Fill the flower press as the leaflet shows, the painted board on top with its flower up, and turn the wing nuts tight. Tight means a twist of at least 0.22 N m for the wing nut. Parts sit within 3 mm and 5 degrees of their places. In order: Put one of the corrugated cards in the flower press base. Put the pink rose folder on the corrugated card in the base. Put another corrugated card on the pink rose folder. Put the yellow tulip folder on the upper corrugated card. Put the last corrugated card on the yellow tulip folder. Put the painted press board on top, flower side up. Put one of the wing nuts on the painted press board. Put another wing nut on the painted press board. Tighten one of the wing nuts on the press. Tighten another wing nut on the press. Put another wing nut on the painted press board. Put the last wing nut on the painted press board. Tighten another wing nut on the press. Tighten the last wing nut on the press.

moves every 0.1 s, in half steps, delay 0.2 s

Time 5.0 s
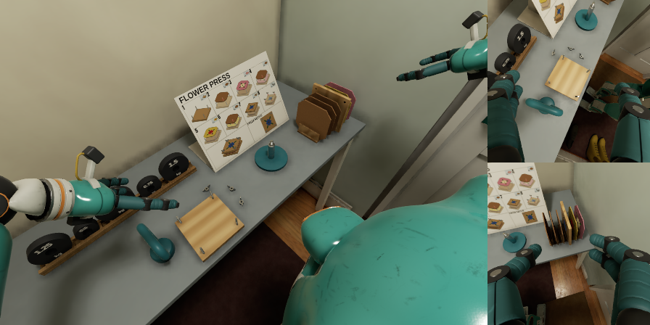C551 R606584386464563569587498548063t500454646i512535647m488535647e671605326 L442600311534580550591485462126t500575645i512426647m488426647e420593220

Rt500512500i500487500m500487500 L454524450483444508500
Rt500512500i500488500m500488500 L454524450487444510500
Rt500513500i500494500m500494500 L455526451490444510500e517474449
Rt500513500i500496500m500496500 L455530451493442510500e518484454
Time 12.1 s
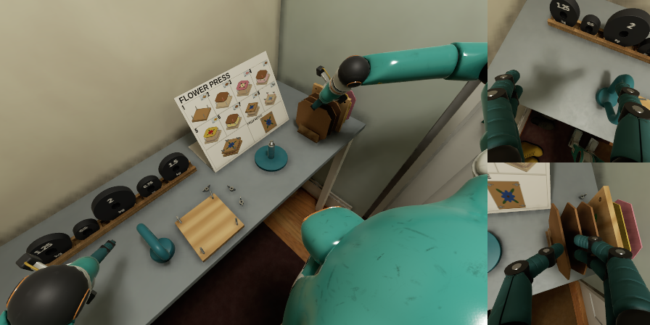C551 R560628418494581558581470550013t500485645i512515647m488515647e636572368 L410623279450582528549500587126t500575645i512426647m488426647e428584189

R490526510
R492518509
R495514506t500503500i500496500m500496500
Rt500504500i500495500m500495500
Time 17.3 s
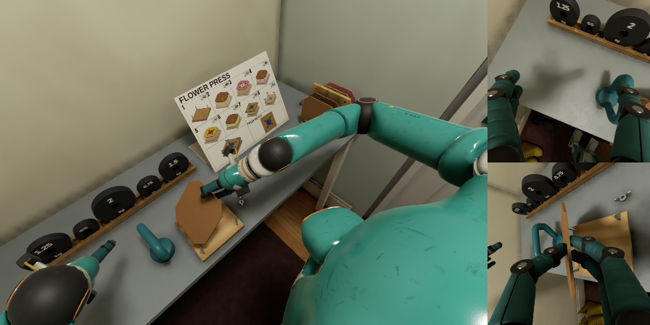C551 R468633331426567501559565549000t500491645i512507646m488507646e574604369 L410623279450582528549500587126t500575645i512426647m488426647e428584189

R495536496501504492500t500515492i500489495m500489495
R500532500495504496500t500505498i500496499m500496499
R504536505490508500500t500499500i500501500m500501500
R510540513486510501500t500498500i500502500m500502500
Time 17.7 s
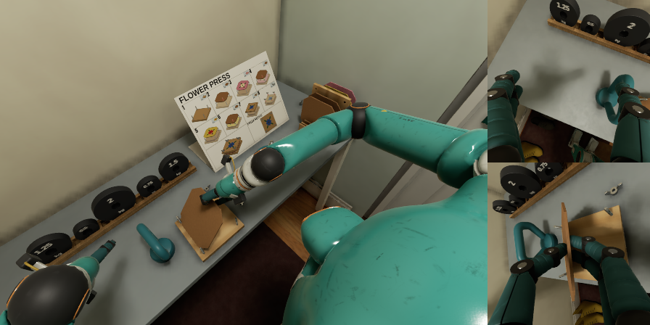C551 R467641330431572504565559548000t500491645i512507646m488507646e570606367 L410623279450582528549500587126t500575645i512426647m488426647e428584189

R512544516482510499500t500497500i500503500m500503500
R513546518479510499500t500496500i500504500m500504500
R512548516479510499500
R510548513480508497500t500499500i500503500m500503500
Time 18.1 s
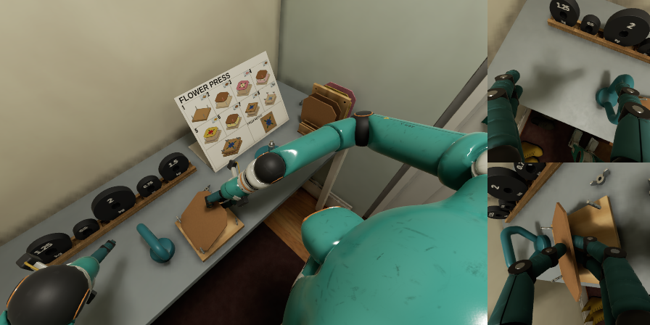C551 R469650333431573501568564536004t500488645i512509646m488509646e575612366 L410623279450582528549500587126t500575645i512426647m488426647e428584189

R508546511480506497500t500499500i500503500m500503500
R510538513483502498500
R514528515489502498500
R519510518e522492509
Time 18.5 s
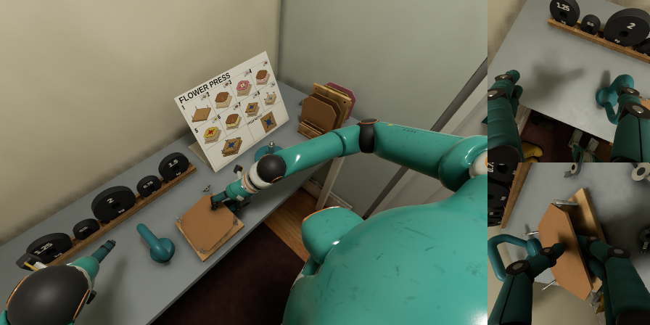C551 R471660335433574493571567522010t500486645i512513646m488513646e580618364 L410623279450582528549500587126t500575645i512426647m488426647e428584189

R522496519
R521478517
R519468515
R512468513
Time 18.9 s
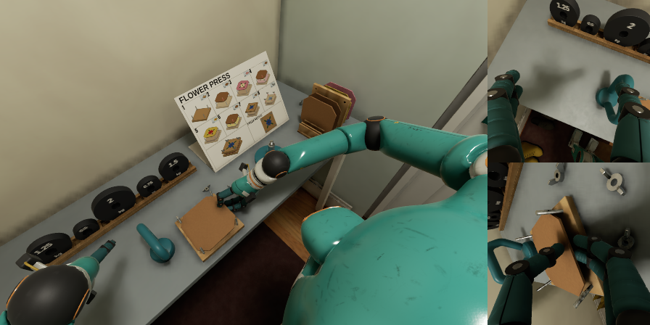C551 R475661339433573491571567519011t500485645i512514646m488514646e585617365 L410623279450582528549500587126t500575645i512426647m488426647e428584189

R509476508
hold
Rt500499500
R500500500
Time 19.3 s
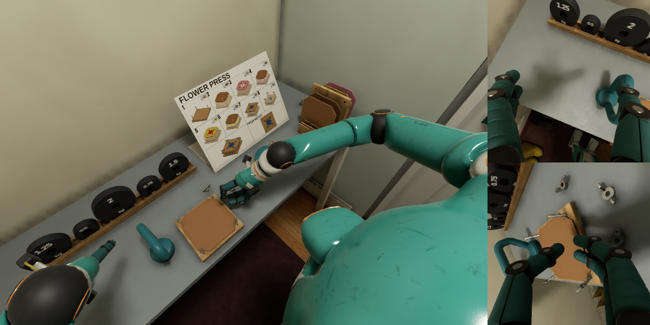C551 R478655341433573491571568519012t500485645i512514646m488514646e589614368 L410623279450582528549500587126t500575645i512426647m488426647e428584189

hold
R501498502
R511492512502498499500
R527482525506498498500
R548468544510496497500
R566456560514494495500
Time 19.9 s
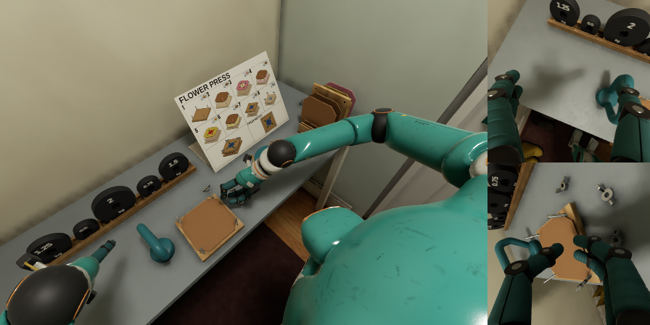C551 R479654342433574491571567520012t500484645i512514646m488514646e590613369 L410623279450582528549500587126t500575645i512426647m488426647e428584189

R577450572516494495500
R581452574516494495500e582428518
R581454574515494493500
R581452574512494493500
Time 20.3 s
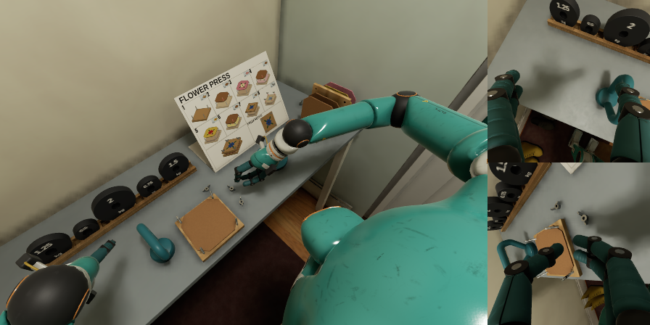C551 R492646354435576497572563529012t500484645i512514646m488514646e603602373 L410623279450582528549500587126t500575645i512426647m488426647e428584189

R581454574514492495500
R583458575514494495500
R584460577511494494500
R583462575511494494500
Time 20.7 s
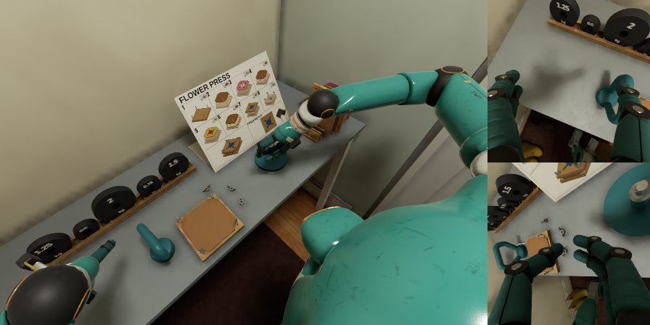C551 R510636370438579502573556539012t500484645i512514646m488514646e620587374 L410623279450582528549500587126t500575645i512426647m488426647e428584189

R583464575512494493500
R583466575512494493500
R583468575511494494500
R585472576511494494500
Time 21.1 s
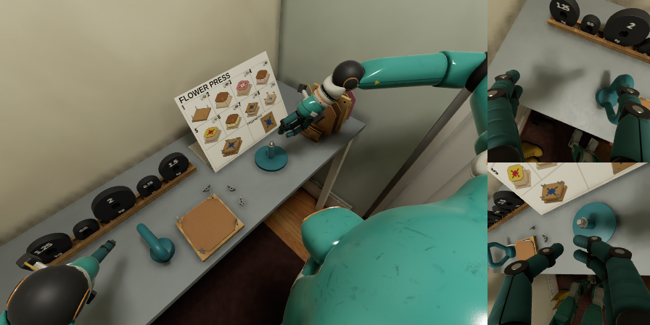C551 R528627387442581507573549547012t500484645i512514646m488514646e636576368 L410623279450582528549500587126t500575645i512426647m488426647e428585189

R587474577512494493500
R588476579512494493500
R586480580512494493500
R585486579514494492500e518478481
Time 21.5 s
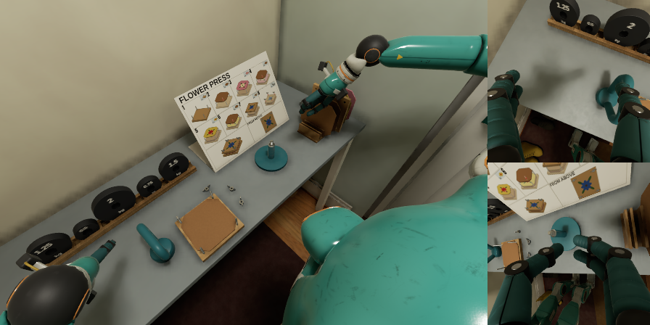C551 R547621403445582511573542554012t500484645i512514646m488514646e645569362 L410623279450582528549500587126t500575645i512426647m488426647e428585189

R588492579514494492500
R588496579514492492500
R584512577513492490500 L500504500500500500500
R584514577514492492500
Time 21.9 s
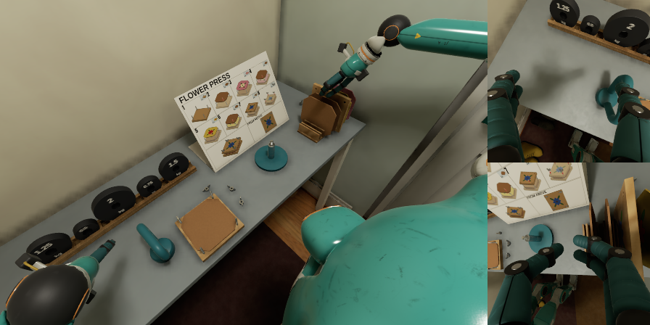C551 R566617421448584517572532561012t500484645i512514646m488514646e649565358 L410622279450582528549500587126t500575645i512426647m488426647e428584189

R580524572514492492500
R575532566514494489500
R556530550511496492500
R535524533508496494500
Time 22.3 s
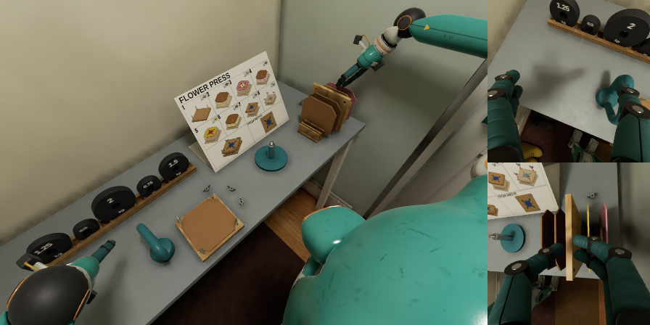C551 R584620437452585522570522568012t500484645i512514646m488514646e649568359 L410623279450582528549500587126t500575645i512426647m488426647e429584189

R518514517
hold
hold
hold
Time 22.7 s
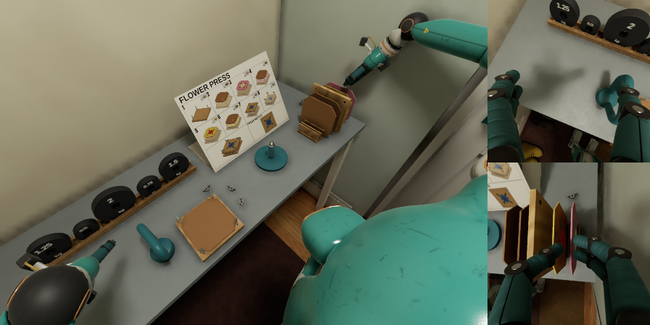C551 R593625445455585526569515571012t500484645i512514646m488514646e647572361 L410623279450582528549500587126t500575645i512426647m488426647e429584189

R495506504
R490514507503500500500
R484524509
R484528512
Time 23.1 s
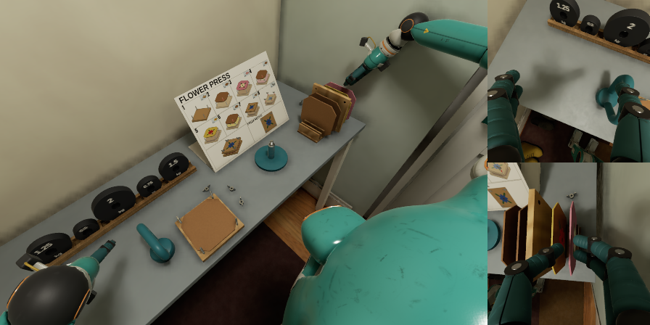C551 R593626445455585526569515571012t500484645i512514646m488514646e647572361 L410623279450582528549500587126t500575645i512426647m488426647e429584189

R487528512
R488526511
R490520507
R494514505t500504500i500496500m500497500
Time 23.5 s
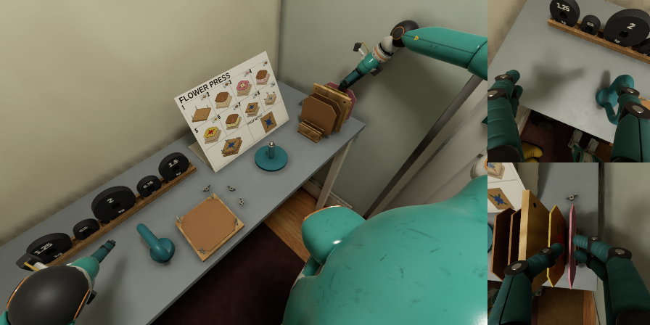C551 R590631448455585527569514571012t500484645i512514646m488514646e644576363 L410623279450582528549500587126t500575645i512426647m488426647e428584189

Rm500496500
Rt500504500i500496500m500496500
Rt500504500i500495500m500496500
Rt500504500i500495500m500496500
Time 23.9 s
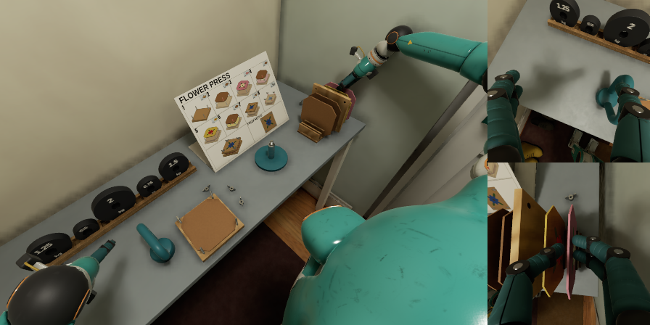C551 R588634449455585527569514571008t500487645i512512646m488512646e642578364 L410623279450582528549500587126t500575645i512426647m488426647e428584189

Rt500504500i500495500m500496500
Rt500499500i500499500m500495500
Rt500504498i500497498m500497499
Rt500512494i500491496m500492496
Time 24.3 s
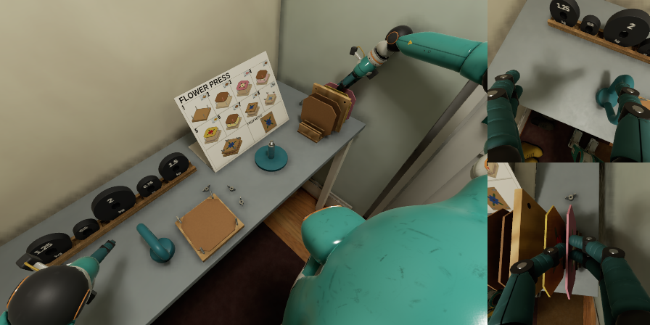C551 R588634449455585527569514571001t500490646i512508647m488508647e642578364 L410623279450582528549500587126t500575645i512426647m488426647e429584189

Rt500520489i500486493m500488493
Rt500521489i500485493m500486493
R500498500m500486493
R500490500503502498500t500519490
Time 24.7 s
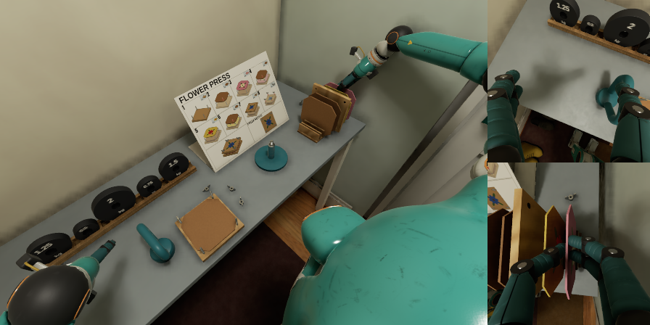C551 R588634449455585527569514571000t500491645i512506646m488507646e642578364 L410623279450582528549500587126t500575645i512426647m488426647e428584189

R500476500505504494500i500485493
R499456498507508490500
R497438500509510488500
R497424500506506491500
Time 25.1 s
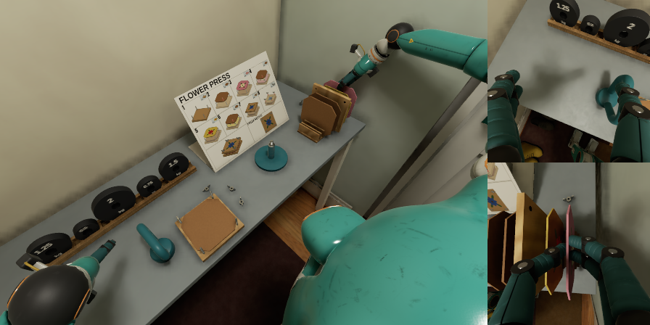C551 R588631449458586530571510570000t500492644i512506646m488507646e643576363 L410623279450582528549500587126t500575645i512426647m488426647e428584189

R499414498504504495500
R500402500
R499392498
R486398488498500501500
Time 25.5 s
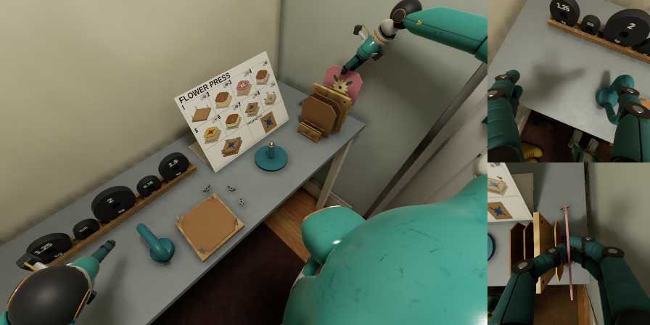C551 R588614449465587536575503566000t500492644i512507646m488507646e644569362 L410623279450582528549500587126t500575645i512426647m488426647e428584189

R472408473496500505500
R452432454494500509500
R436454436491500512500
R425472424490500513500
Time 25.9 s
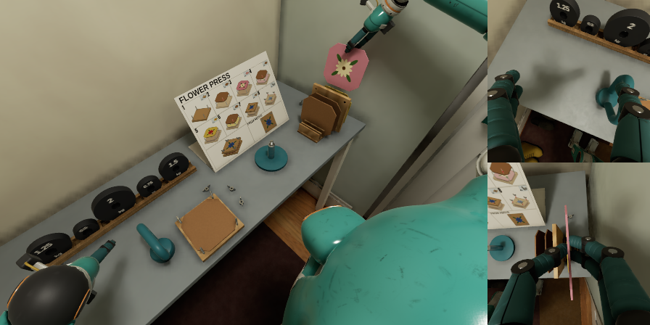C551 R584593445463586535575506566000t500492644i512507646m488507646e642563363 L410623279450582528549500587126t500575645i512426647m488426647e428584189

R418482419490500513500
R414492417491500512500e505486494
R413500415491500512500e500490497
R415508414490500513500 Le500506503
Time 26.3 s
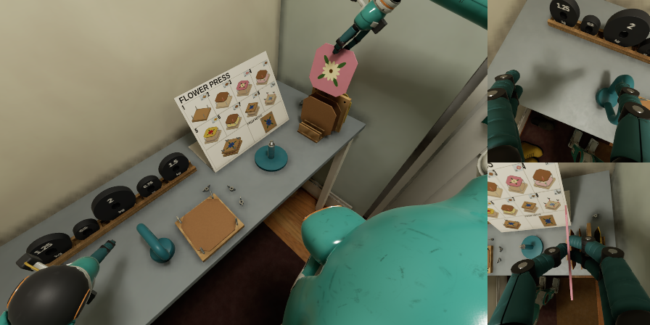C551 R567587428455585529574517565000t500492644i512507646m488507646e644560361 L410623279450582528549500587126t500575645i512426647m488426647e428584189

R416508416492500513500
R414524417490500510500
R415518419491500512500
R418524419491498512500
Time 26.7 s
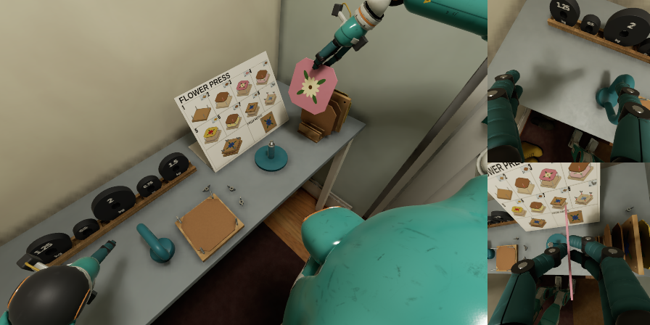C551 R548590410448582524572527564000t500492644i512507646m488507646e643560362 L410623279450582528549500587126t500575645i512426647m488426647e428585189

R419526421492498509500
R419528421492500509500
R421532422492500509500e452518526
R422534421492500509500
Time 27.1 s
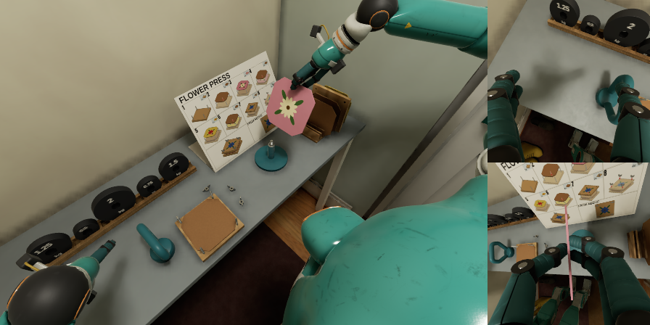C551 R530594392443580519570535562000t500492644i512507646m488507646e637563366 L410623279450582528549500587126t500575645i512426647m488426647e428585189

R422534421493500510500
R421538422490500510500
R421538422490500510500
R421540422492500509500
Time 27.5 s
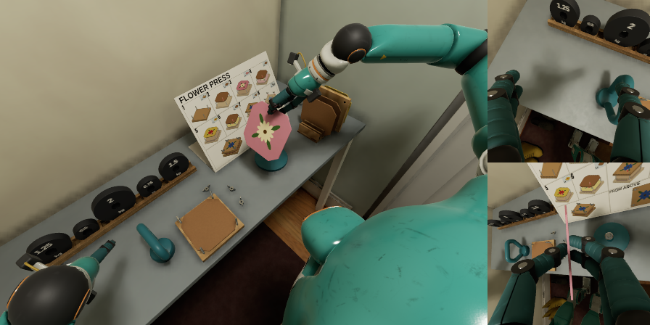C551 R513602375437577515567544560000t500492644i512507646m488507646e625568372 L410623279450582528549500587126t500575645i512426647m488426647e428585189

R421542422492500509500
R421544422490500510500e413546508
R421548419490498510500e411550502
R422548421491498512500e412558494
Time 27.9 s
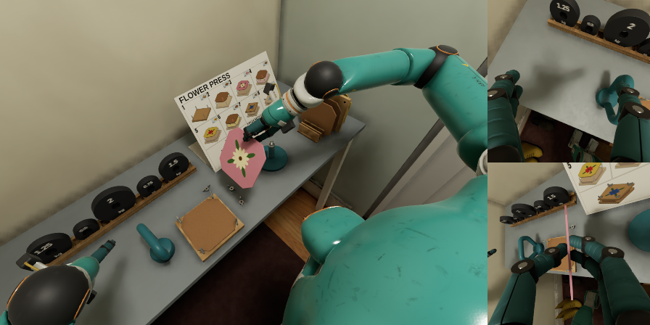C551 R495611358433573509564552556000t500492644i512507646m488507646e607577377 L410623279450582528549500587126t500575645i512426647m488426647e428585189

R423548423488500511500e413564485
R427546427488500511500e420564478
R431546432490500510500e431560472
R448536449492498509500e451548475
